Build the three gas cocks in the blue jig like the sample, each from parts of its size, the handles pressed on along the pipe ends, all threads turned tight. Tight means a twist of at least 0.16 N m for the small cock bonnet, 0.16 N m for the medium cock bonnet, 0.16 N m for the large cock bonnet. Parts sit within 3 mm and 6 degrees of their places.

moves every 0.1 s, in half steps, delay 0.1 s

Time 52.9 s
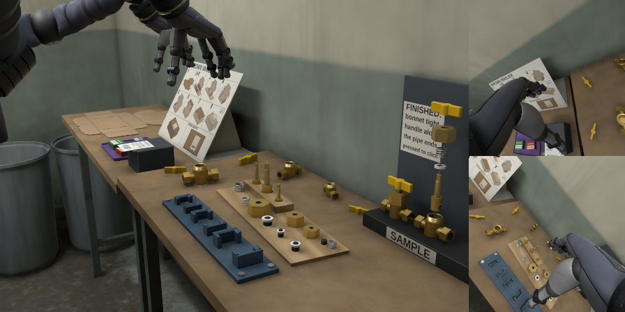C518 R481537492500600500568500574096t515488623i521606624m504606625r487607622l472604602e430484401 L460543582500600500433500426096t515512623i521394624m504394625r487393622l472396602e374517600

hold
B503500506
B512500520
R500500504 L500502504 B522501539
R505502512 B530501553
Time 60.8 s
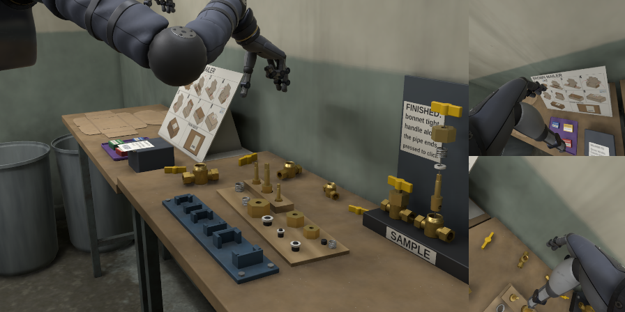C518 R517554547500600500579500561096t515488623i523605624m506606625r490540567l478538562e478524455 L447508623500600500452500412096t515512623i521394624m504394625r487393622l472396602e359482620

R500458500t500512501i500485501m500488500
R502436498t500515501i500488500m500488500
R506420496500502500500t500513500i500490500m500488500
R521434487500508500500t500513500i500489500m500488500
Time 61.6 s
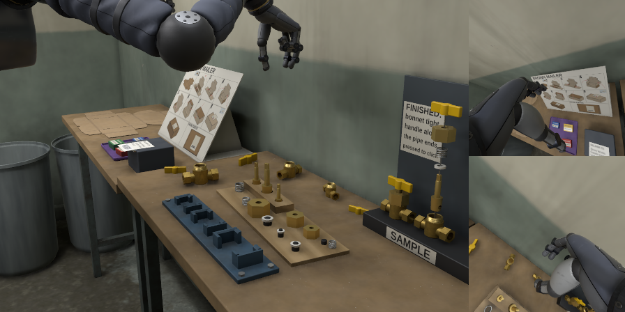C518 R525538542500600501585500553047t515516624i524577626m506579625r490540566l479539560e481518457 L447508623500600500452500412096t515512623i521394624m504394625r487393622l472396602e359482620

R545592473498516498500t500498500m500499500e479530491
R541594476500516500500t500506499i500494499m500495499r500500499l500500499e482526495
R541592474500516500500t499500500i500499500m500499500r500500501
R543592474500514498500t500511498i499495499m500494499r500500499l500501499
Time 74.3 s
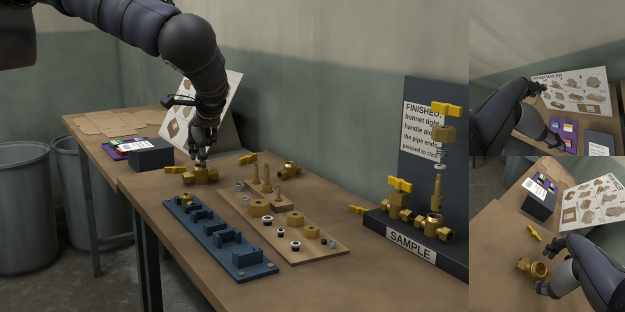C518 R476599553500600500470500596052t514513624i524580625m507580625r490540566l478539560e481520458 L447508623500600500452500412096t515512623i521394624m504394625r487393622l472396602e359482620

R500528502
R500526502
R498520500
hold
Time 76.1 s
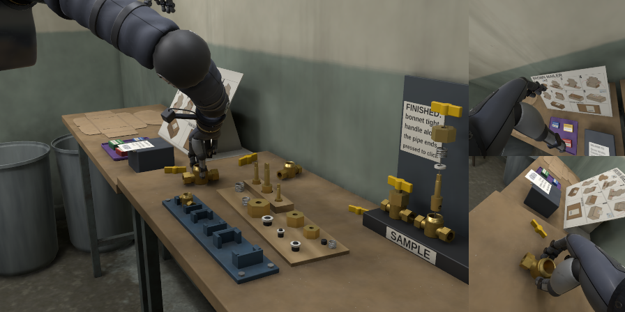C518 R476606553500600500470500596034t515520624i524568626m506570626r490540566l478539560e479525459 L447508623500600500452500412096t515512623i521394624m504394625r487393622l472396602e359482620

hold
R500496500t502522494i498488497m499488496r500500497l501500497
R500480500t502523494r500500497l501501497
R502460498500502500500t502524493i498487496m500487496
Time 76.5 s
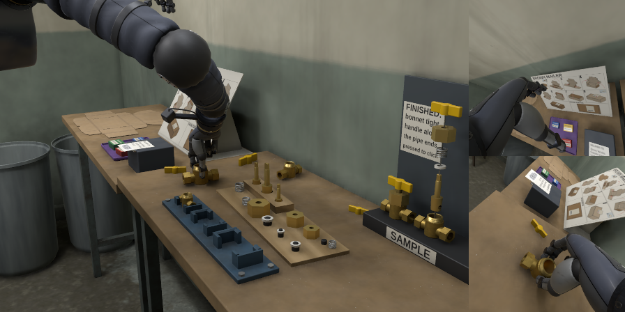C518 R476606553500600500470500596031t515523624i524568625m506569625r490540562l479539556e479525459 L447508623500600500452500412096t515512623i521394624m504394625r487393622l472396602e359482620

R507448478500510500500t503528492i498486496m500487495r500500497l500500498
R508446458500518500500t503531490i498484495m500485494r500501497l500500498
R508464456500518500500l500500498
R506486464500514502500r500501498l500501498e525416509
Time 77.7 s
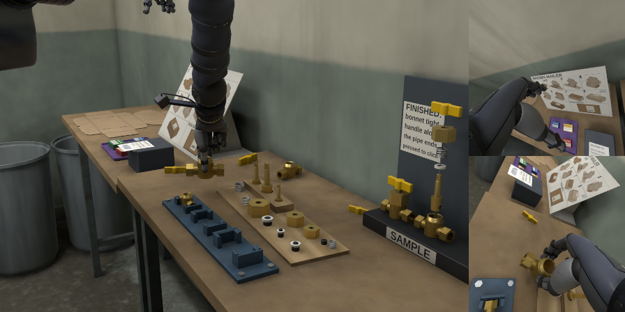C518 R481595534498600500496500600030t515523624i524567625m506569625r490542556l478541551e489486459 L447508623500600500452500412096t515512623i521394624m504394625r487393622l472396602e359482620

R505496476500510500500
R503496474500510500500
R503498474500510500500
R503498474500510502500
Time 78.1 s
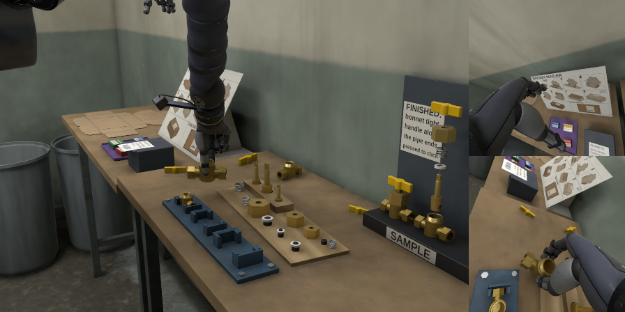C518 R482595528498600500505500600030t515523624i524567625m506569625r490542556l478541551e486485455 L447508623500600500452500412096t515512623i521394624m504394625r487393622l472396602e359482620

R506498466500514502500
R510498455500518500500
R511498447500522500500
R509498441500522502500
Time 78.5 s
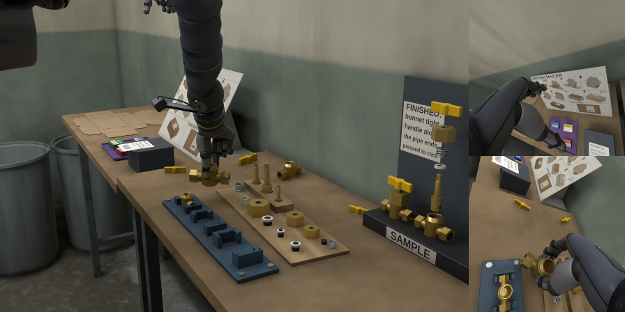C518 R485595520497600500517500599030t515523624i524567625m506569625r490542556l478541551e482484448 L447508623500600500452500412096t515512623i521394624m504394625r487393622l472396602e359482620

R514498427500528502500
R519498407500536502500
R520498397502540504500
R518498397502542504500
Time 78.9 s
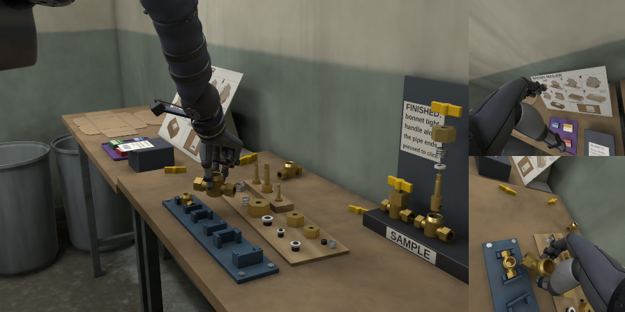C518 R488595505496600501536501593030t515523624i524567625m506569625r490542556l478541551e471484435 L447508623500600500452500412096t515512623i521394624m504394625r487393622l472396602e359482620

R518498397502542502500
R520496397502542502500
R522496397500542502500
R520498399500540502500
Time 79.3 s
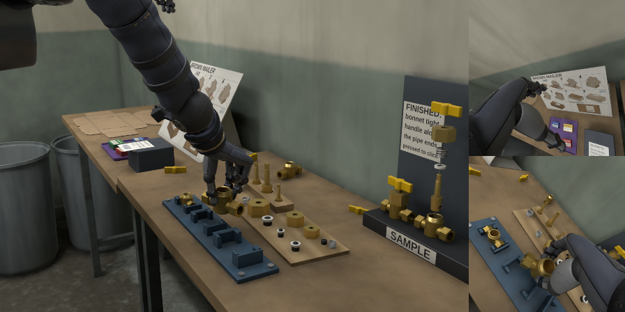C518 R494595480494600506567500575030t515523624i524567625m506569625r490542556l478541551e453484422 L447508623500600500452500412096t515512623i521394624m504394625r487393622l472396602e359482620

R521498401502540502500
R521498403502538502500
R516496419502532500500
R511496443500522500500
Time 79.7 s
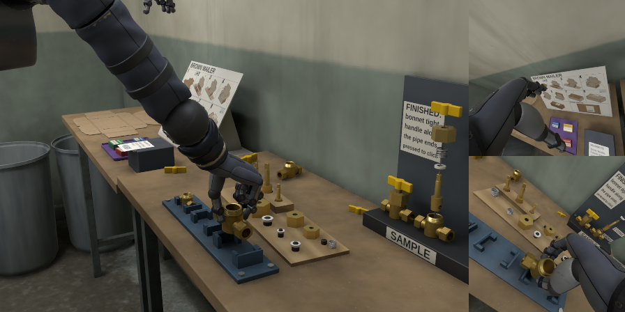C518 R499595458494599509585500552030t515523624i524567625m506569625r490542556l478541551e441484417 L447508623500600500452500412096t515512623i521394624m504394625r487393622l472396602e359482620

R506496470500512500500
hold
hold
hold
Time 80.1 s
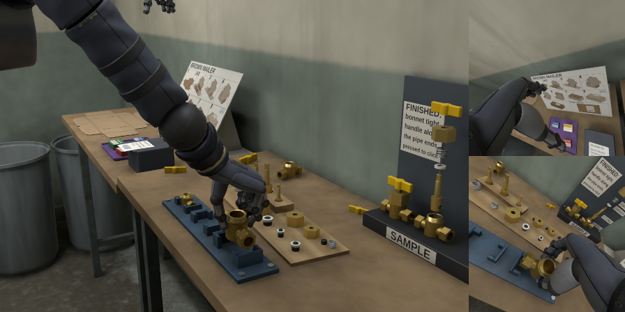C518 R500595453495599510589500545030t515523624i524567625m506569625r490542556l478541551e437485416 L447508623500600500452500412096t515512623i521394624m504394625r487393622l472396602e359482620

R498498500
hold
R498500502
R498504504498502498500
R498508506
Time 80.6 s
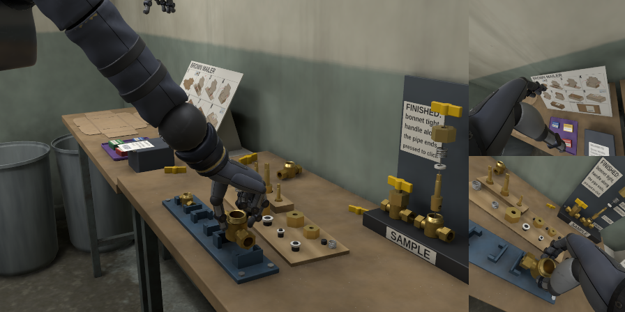C518 R500596453495599510589500545030t515523624i524567625m506569625r490542556l478541551e437485416 L447508623500600500452500412096t515512623i521394624m504394625r487393622l472396602e359482620

R498510504500500498500
R498508500
R500504496
R500502496496500498500
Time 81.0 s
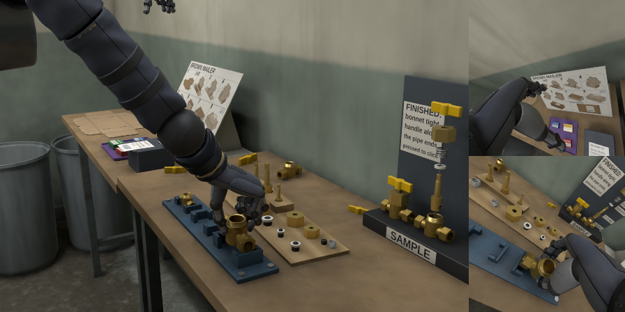C518 R500598454497600509589499545030t515523624i524567625m506569625r490542556l478541551e437488416 L447508623500600500452500412096t515512623i521394624m504394625r487393622l472396602e359482620

R498504504488500495500
R496508506484500493500
R496512504490500495500
R498514502
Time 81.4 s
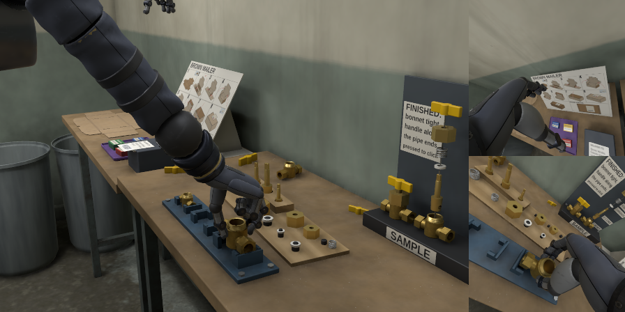C518 R500600454500600502589499545030t515523624i524567625m506569625r490542556l478541551e437489416 L447508623500600500452500412096t515512623i521394624m504394625r487393622l472396602e359482620

R500516502498500498500
R498512502
R498504502
R498500500
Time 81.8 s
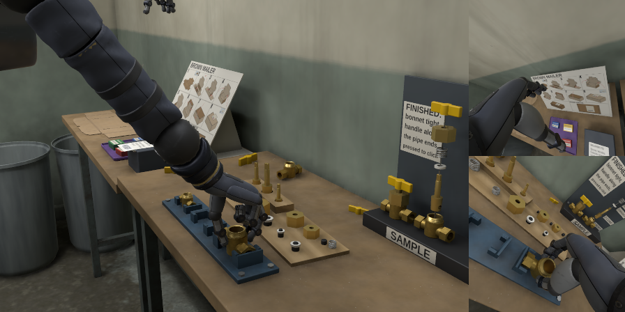C518 R500603454502600500589499545030t515523624i524567625m506569625r490542556l478541551e436493416 L447508623500600500452500412096t515512623i521394624m504394625r487393622l472396602e359482620

hold
hold
R498502498t502519495i499491498m500491497
Rt500503500i500498500m500498500
Rt500499500i500501500m500501500
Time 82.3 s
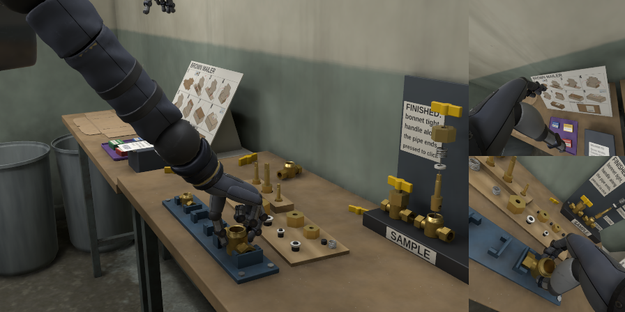C518 R500603454501600500589499545030t515523624i524567625m506569625r490542556l478541551e436493416 L447508623500600500452500412096t515512623i521394624m504394625r487393622l472396602e359482620

Rt500497500i500502500m500502500
Rt500497500i499503500m500503500
Rt500495500i499506500m500506500r500499501l500499501
Rt500493500i499509500m500508500r501497503l501498503
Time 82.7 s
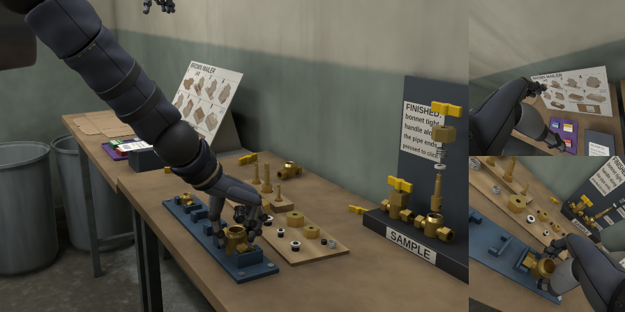C518 R500604454501600500589499545036t515520624i524570626m506572626r490542556l478541551e436494416 L447508623500600500452500412096t515512623i521394624m504394625r487393622l472396602e359482620

Rt500495500r500499506l501498505
Rr500499505l500500504
Rr500500504l500500503
hold
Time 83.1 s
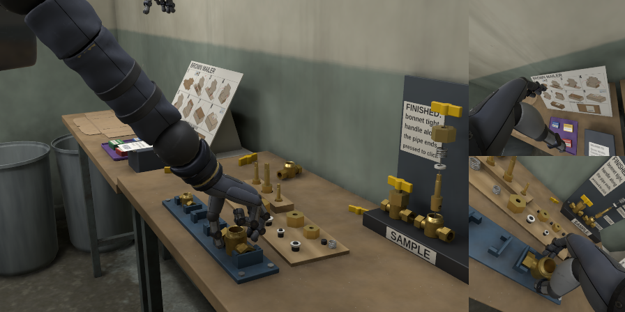C518 R500604454501600500589499545050t515514624i523579626m506579626r490540561l478539556e436494416 L447508623500600500452500412096t515512623i521394624m504394625r487393622l472396602e359482620

Rr500500502l501500502
R500492500t500501500r500500502
R500476502r500500502l500500502
R500460500r500500502
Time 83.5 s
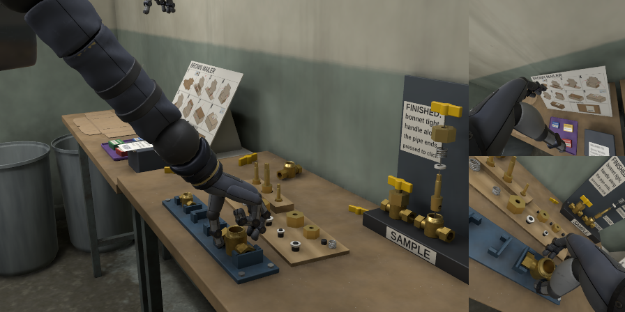C518 R500602454501600500589499545050t515514624i523579626m506580626r490540564l479540558e436493416 L447508623500600500452500412096t515512623i521394624m504394625r487393622l472396602e359482620

R500450500
R500448500
R500446500
R500446500
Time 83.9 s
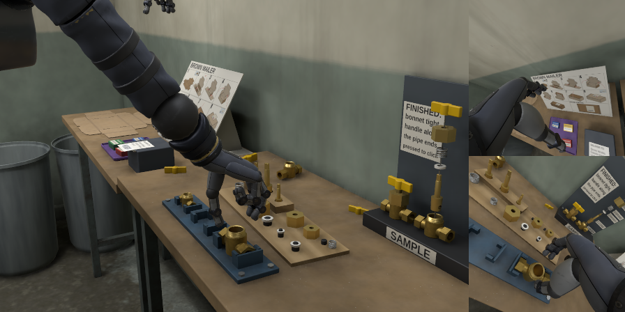C518 R500592454501600499589499545050t515515624i523579626m506580626r490540566l478540559e436483416 L447508623500600500452500412096t515512623i521394624m504394625r487393622l472396602e359482620

R498448500
R498448500
R500446500
R500448500
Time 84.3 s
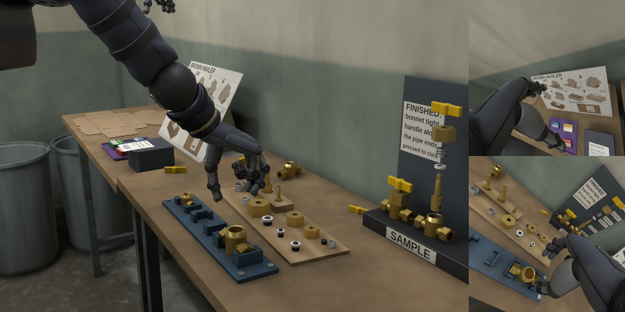C518 R500580454501600499589499545050t515515624i523579626m506580626r490540566l478540559e435472417 L447508623500600500452500412096t515512623i521394624m504394625r487393622l472396602e359482620

R500456500
R500468500
R500484500
hold
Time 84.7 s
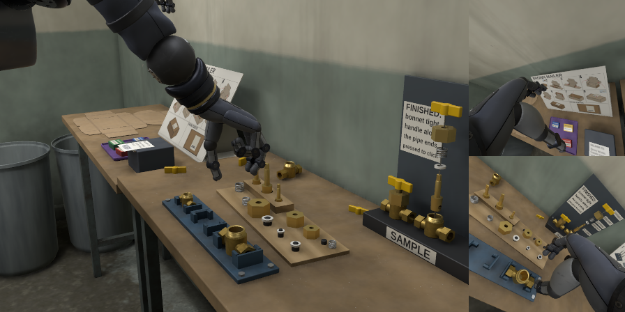C518 R499572454501600499589499545050t515515624i523579626m506580626r490540566l478540559e434462420 L447508623500600500452500412096t515512623i521394624m504394625r487393622l472396602e359482620

hold
hold
R504500504
R515498513498500498500
R530496526498498494500
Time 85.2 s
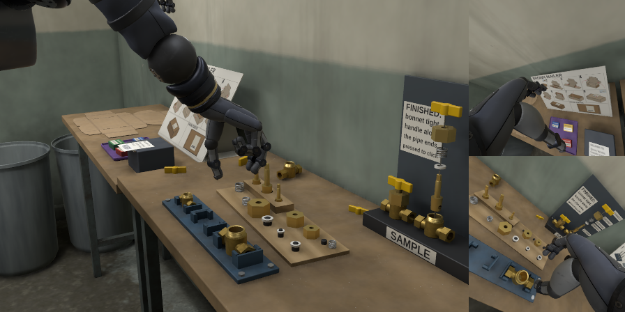C518 R500571454502600499589499545050t515515624i523579626m506580626r490540566l478540559e434462420 L447508623500600500452500412096t515512623i521394624m504394625r487393622l472396602e359482620

R546494543498496492500
R564492563497496490500
R571490582497496488500
R574488602497496486500e575526524
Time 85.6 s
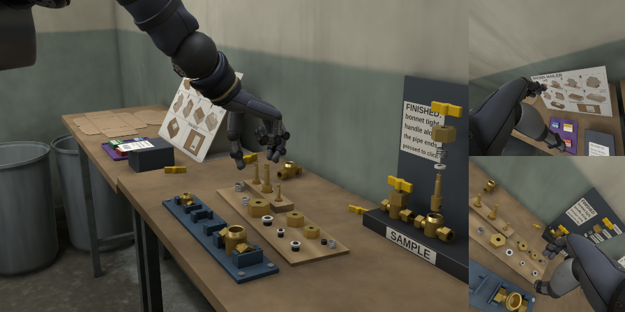C518 R512570466508600498588494547050t515515624i523579626m506580626r490540566l478540559e443464422 L447508623500600500452500412096t515512623i521394624m504394625r487393622l472396602e359482620

R571486622499494488500e582534529
R564482639501494490500e586538539
R550480649501496490500e587542547
R533480658502496494500e585546555
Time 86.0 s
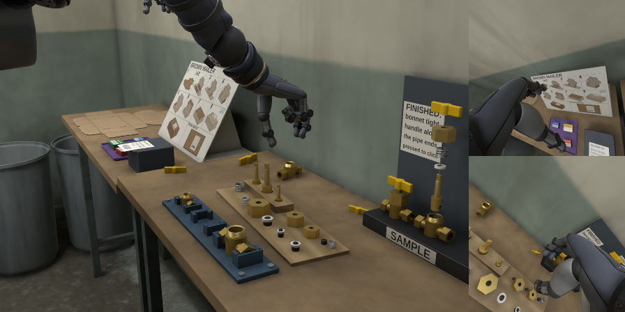C518 R526567494516599498585487551050t515515624i523579626m506580626r490540566l478540559e460470429 L447508623500600500452500412096t515512623i521394624m504394625r487393622l472396602e359482620

R515478663502496498500
R495478661502496502500
R477478654502496504500
R462478644502494508500
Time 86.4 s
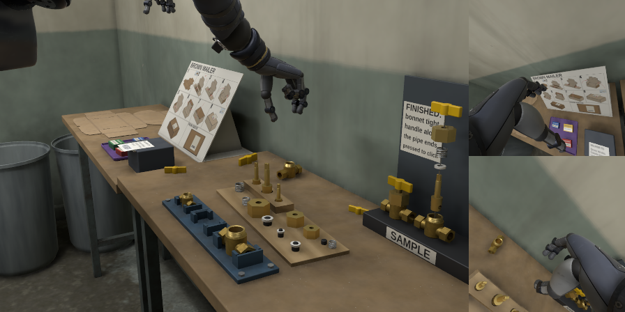C518 R528563525517599500584486553050t515515624i523579626m506580626r490540566l478540559e478480444 L447508623500600500452500412096t515512623i521394624m504394625r487393622l472396602e359482620

R451478629503494510500
R444478611501494512500
R441478593499492512500
R444480577499492512500
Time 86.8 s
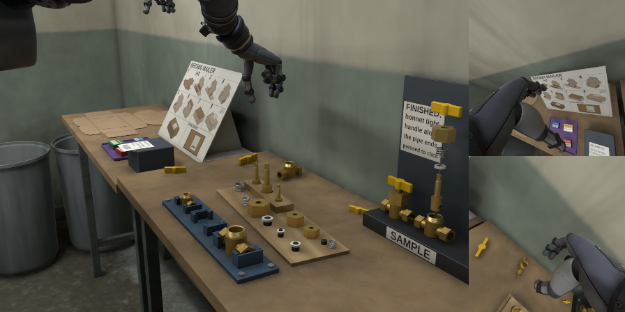C518 R517558553509600501582492556050t515515624i523579626m506580626r490540566l478540559e489490460 L447508623500600500452500412096t515512623i521394624m504394625r487393622l472396602e359482620

R451484559499494510500
R462486540498496508500e510524534
R475490525500496506500
R489498511
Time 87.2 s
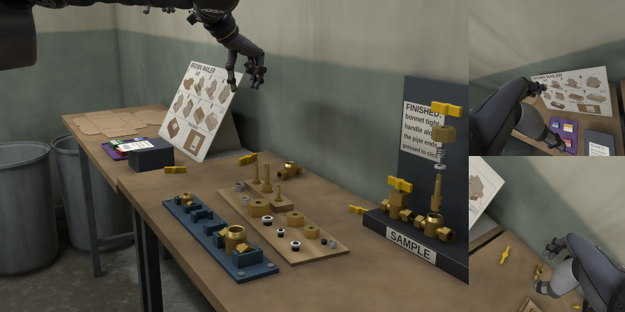C518 R505554567501600500580500560050t515515624i523579626m506580626r490540566l478540559e493496471 L447508623500600500452500412096t515512623i521394624m504394625r487393622l472396602e359482620

R498498502
hold
hold
hold
R510516497500514500500t500503500i500498500m500498500
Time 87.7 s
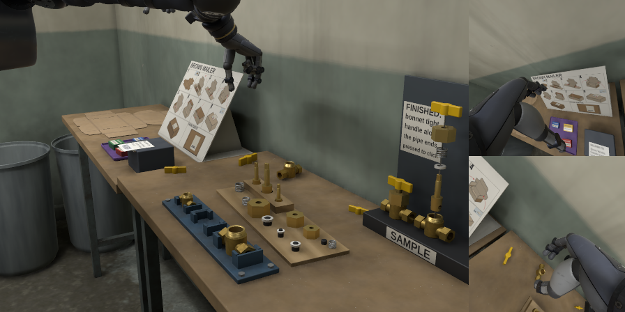C518 R504554568500600500579500561050t515515624i523579626m506580626r490540566l478540559e494497472 L447508623500600500452500412096t515512623i521394624m504394625r487393622l472396602e359482620

R522534493500528500500t501512498i500494499m500494498r500501498l501500499
R534550490500542500500t500504499i500498499m500497499r500501500l501500500
R541562490500552500500t501514498i500493499m500492498r500501498l501500499
R545568489500556500500t500495501i500501500m500501501r500500501l500499501
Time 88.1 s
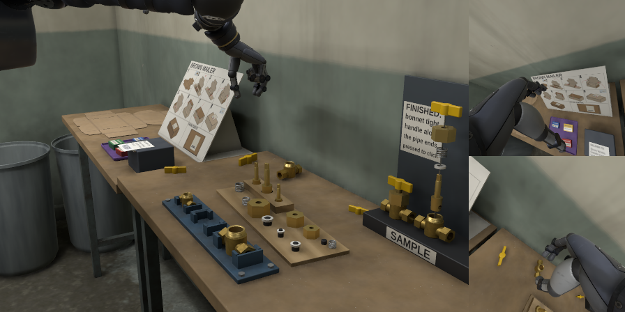C518 R509561567500600500590500544038t515522623i523575625m506575624r490540565l479540559e494500475 L447508623500600500452500412096t515512623i521394624m504394625r487393622l472396602e359482620

R545570487500558500500
R545568485500558498500
R545568487500558498500
R545568487498558500500e497536554
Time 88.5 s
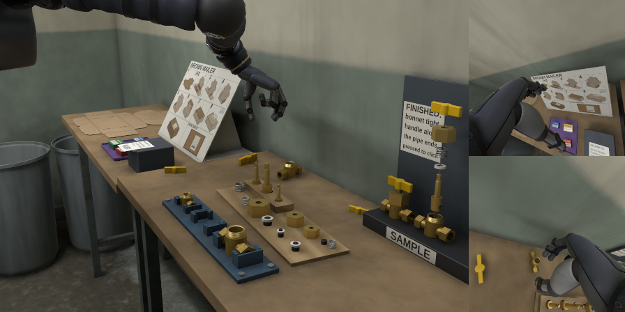C518 R518574565499600500600501508041t515519624i523575625m506576625r490540566l479539559e494508484 L447508623500600500452500412096t515512623i521394624m504394625r487393622l472396602e359482620

R545568487500558500500
R543566488500556498500
R539564488500552498500
R532550490500542500500
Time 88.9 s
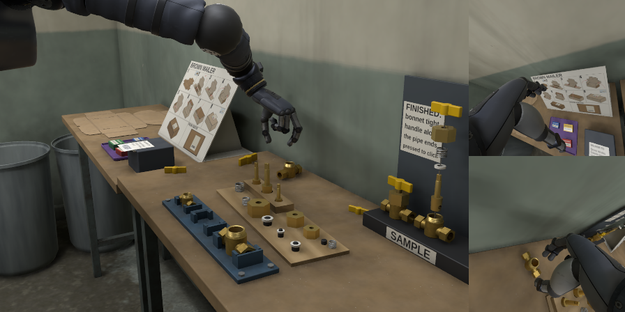C518 R528589562500600500593501464044t515518624i523576625m506576625r490540566l479539560e492517496 L447508623500600500452500412096t515512623i521394624m504394625r487393622l472396602e359482620

R522534493500530500500
R512516495500516498500
hold
hold
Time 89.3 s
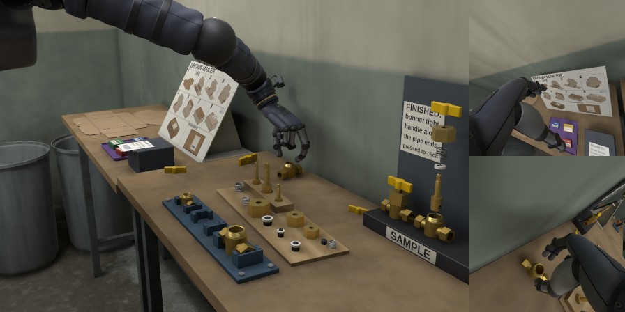C518 R534599560500600500579500439044t515518624i523576625m506576625r490540566l479539560e490523504 L447508623500600500452500412096t515512623i521394624m504394625r487393622l472396602e359482620

hold
R500516500
R500532500
R498538500
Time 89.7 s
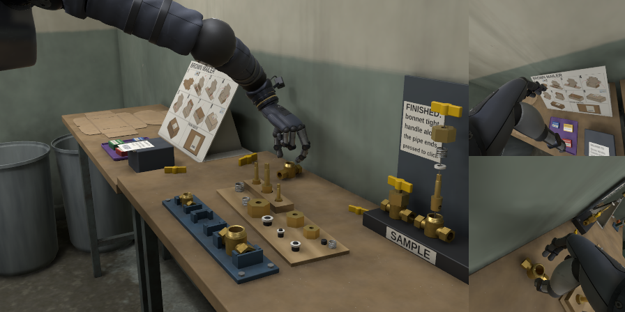C518 R534600560500600500579500439044t515518624i523576625m506576625r490540566l479539560e489523504 L447508623500600500452500412096t515512623i521394624m504394625r487393622l472396602e359482620

R498534500
R498520500
hold
hold
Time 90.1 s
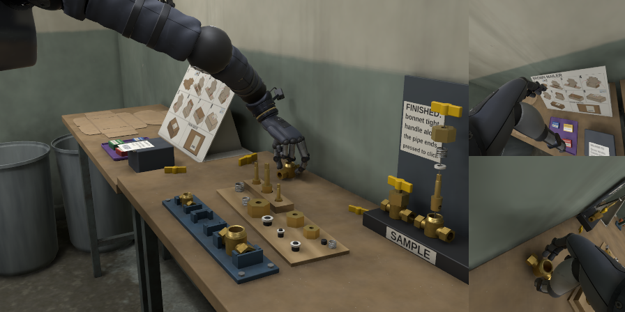C518 R534607560500600500579500439044t515518624i523576625m506576625r490540566l479539560e488526506 L447508623500600500452500412096t515512623i521394624m504394625r487393622l472396602e359482620

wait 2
Rt500505500i500496500m500495500
hold
R500500500t500505500i500496500m500495500
Rt500504500i500496500m500495500
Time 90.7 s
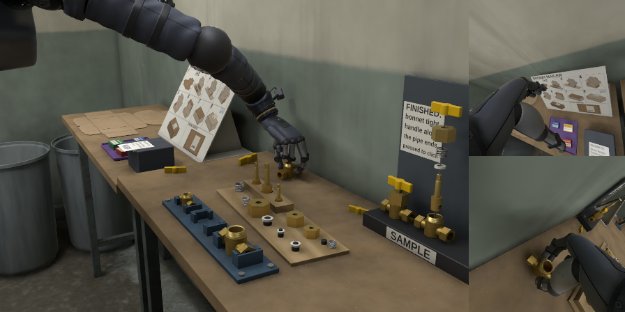C518 R534607560500600500579500439036t515522624i523572625m506572625r490540566l479539560e488526506 L447508623500600500452500412096t515512623i521394624m504394625r487393622l472396602e359482620

Rt499504500m500495500
Rt499504500i500496500m500495500
Rt500499500i500497500m500495500
Ri500497501m500499500
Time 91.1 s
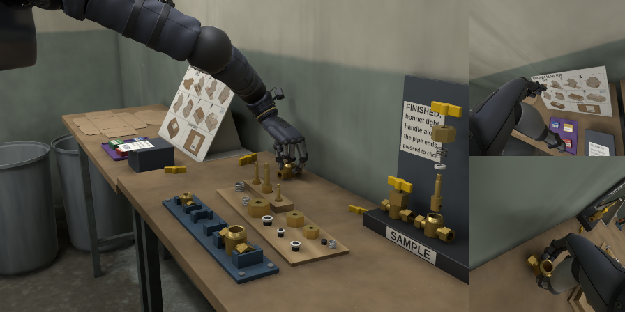C518 R534607560500600500579500439028t515525625i523568625m506567626r490540566l479539560e488526506 L447508623500600500452500412096t515512623i521394624m504394625r487393622l472396602e359482620

Ri500497501
Ri500496500
Ri500493500
Rt500506499i500496499m500497499
Rt501516496i499493497m500493497r500500498l500501498
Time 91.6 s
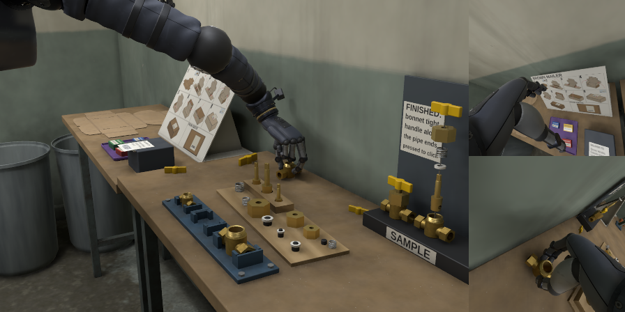C518 R534607560500600500579500439028t515522624i524564626m506566626r490540566l479539560e488526506 L447508623500600500452500412096t515512623i521394624m504394625r487393622l472396602e359482620

Rt502524493i498490496m500490496r500500497l501500497
R500488500t502523493i498489496m499490496l501501497
R500470500t502522494r500500497l501501497
R500446500t502522493i499488496r500500497
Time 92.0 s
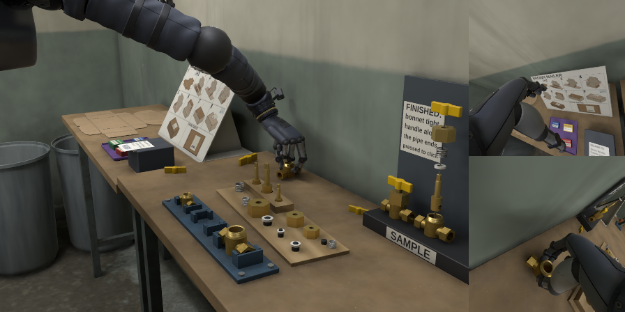C518 R534607560500600500579500439024t515525624i523563625m506564625r490540564l479539557e488526506 L447508623500600500452500412096t515512623i521394624m504394625r487393622l472396602e359482620

R500426500t502521494l500500498e519464481
R496416494500496500500t503524493i498487496m500490496r500500497l500500498e520458471
R489414485500492500500t503527491i497486495m500488495l500500498e518458457
R478428465500484500500t504529490i497484495m500487495r500501497l500501498e514458433
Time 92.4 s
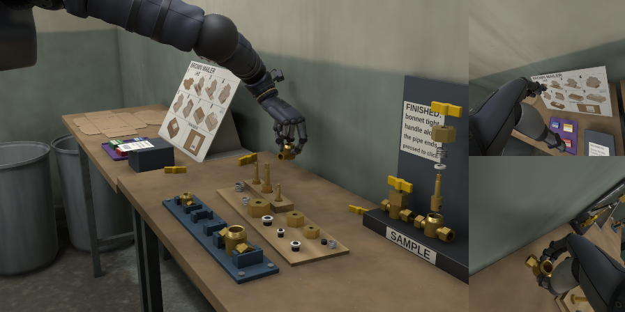C518 R534592560501600500580500440023t515526624i524563625m505564624r490540560l479540554e491519501 L447508623500600500452500412096t515512623i521394624m504394625r487393622l472396602e359482620

R463454440502472500500i497484494l500501498e509454405
R450482421502462500500e500450386
R443500413502458498500m500487494r499501499l500501499e492440388
R439508411502458498500
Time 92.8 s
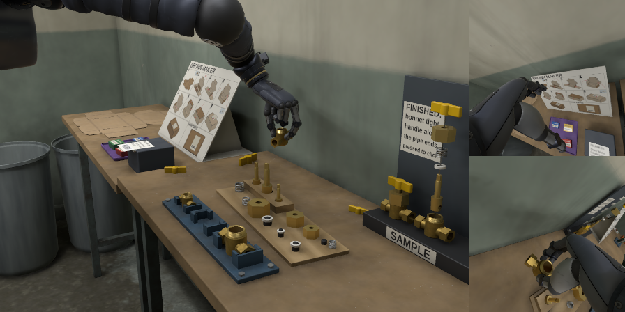C518 R527582548501600501590499457022t515526624i524563625m505563625r491541557l479541552e493509482 L447508623500600500452500412096t515512623i521394624m504394625r487393622l472396602e359482620

R441510413504458500500
R441510413504456500500t504530489r500501499
R441510413502456500500
R441510413502458500500
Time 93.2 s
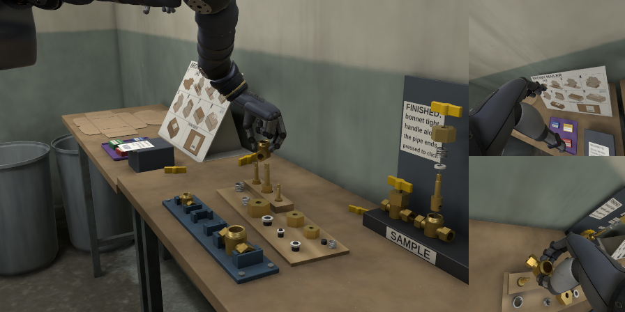C518 R515584529502600504599498488022t515526624i524563625m505563625r490542557l478542551e490493461 L447508623500600500452500412096t515512623i521394624m504394625r487393622l472396602e359482620

R443510413504458500500
R443508413504458502500
R443508413504456502500e466438470
R443510413504456500500e468454474
